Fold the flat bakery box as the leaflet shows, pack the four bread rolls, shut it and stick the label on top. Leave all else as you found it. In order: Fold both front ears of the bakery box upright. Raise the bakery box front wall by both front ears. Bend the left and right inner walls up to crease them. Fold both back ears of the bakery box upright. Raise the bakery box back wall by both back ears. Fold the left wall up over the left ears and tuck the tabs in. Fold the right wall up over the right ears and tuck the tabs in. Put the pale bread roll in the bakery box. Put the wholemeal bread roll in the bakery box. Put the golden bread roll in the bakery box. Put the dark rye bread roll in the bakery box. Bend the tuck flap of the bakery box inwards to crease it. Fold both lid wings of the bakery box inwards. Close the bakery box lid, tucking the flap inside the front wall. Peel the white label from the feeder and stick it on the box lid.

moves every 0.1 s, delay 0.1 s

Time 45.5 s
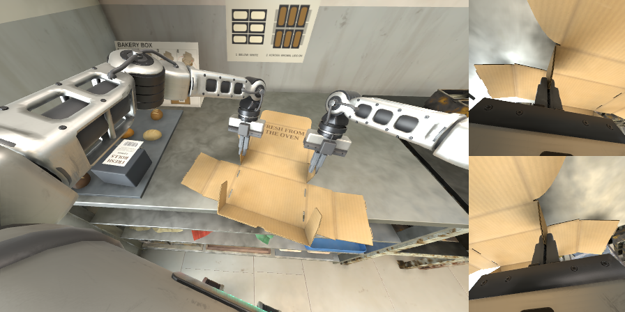C549 R566603327490595472594500467002e597534278 L509603348490596472594500467002e456528328 E519549

R501500500518500494500e520487485 L500500500518500494500
R501500500517500494500 L500500500518500494500
R501501500517500494500 L500501500517500494500
R501501500517500494500 L500501500517500494500
R501502500517500494500 L500502500518500495500
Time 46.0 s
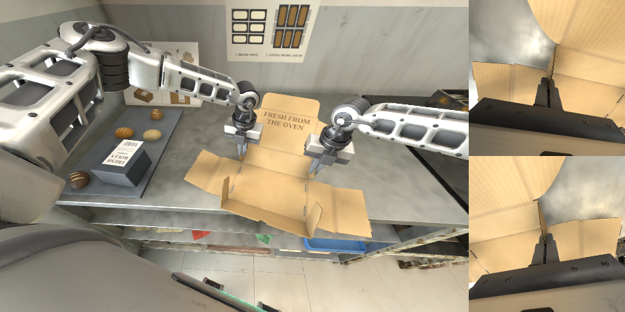C549 R566602327501600504594500467002e607528269 L509603347502600504594500467002e445520327 E519549

R501503500517500494500 L500503500518500495500
R501503500517500494500 L500503500518501494500
R501503500517501494500 L500504501518501494500
R501504501517501494500 L500504501517500495500
R501505501517500494500 L500505501518500495500
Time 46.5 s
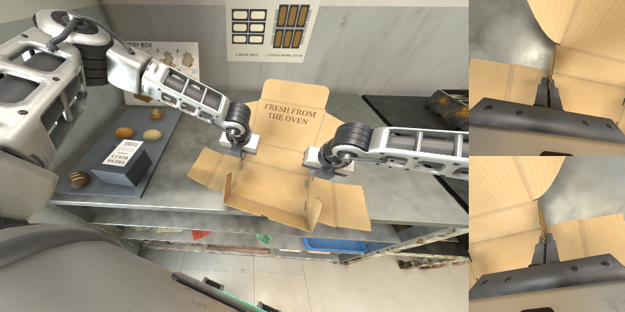C549 R566604327512593535594500467002e612528264 L509604347513593535594500467002e440517327 E519549

R502505502518500494500 L500506502518500494500
R501504501514500496524 L501504502514500495500e502510501
Le503503501
hold
hold
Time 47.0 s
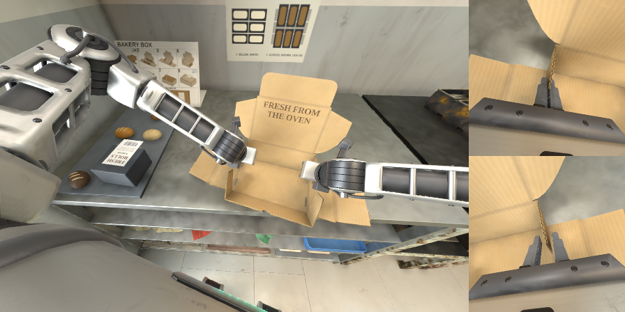C549 R566606327519580557595501467026e613533262 L509606347520580556594500467002e439522327 E519549

R500489497
R502466491500501500500
R502459487499504502510
R501469486496509505500
R500482488493513508510
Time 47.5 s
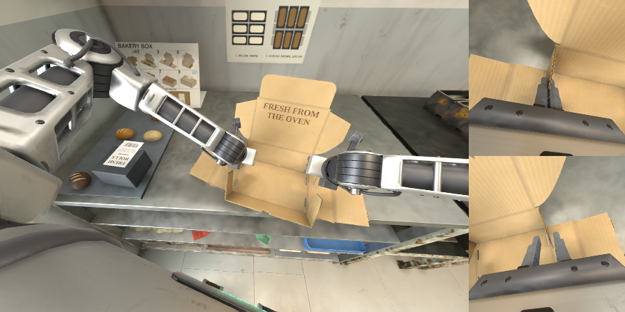C549 R567596324519581556594502465036e616528259 L510607347520580556594500467002e440523327 E519549

R499492490493515509500
R499497492493515509510
R498498492493515509500
R498497491493515509510
R498497491493515509500
